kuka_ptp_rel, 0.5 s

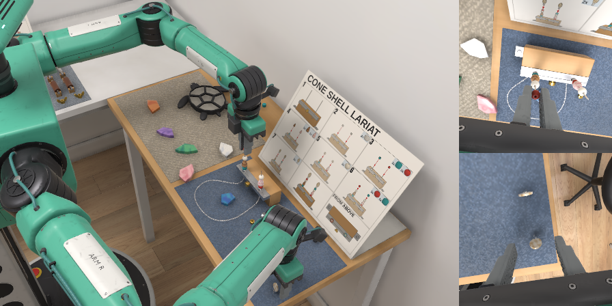R joints 110 77 -121 109 -90 78 -155, 495 -472 43, 0 -1 -100, 10 -99 1, 54. L joints 95 -1 -91 76 -85 90 -98, 581 -132 140, 1 0 -100, 10 -99 0, 12. Torso joints 551. Base. Camera 147 -953 1025, 31 65 -70, 91 -42 1

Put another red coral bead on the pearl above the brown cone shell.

L: PTP_REL {A1 -0.86, A2 0.02, A3 -0.59, A4 0.23, A5 -0.69, A6 -0.79, A7 0.17}
L: GRIP(0.5)
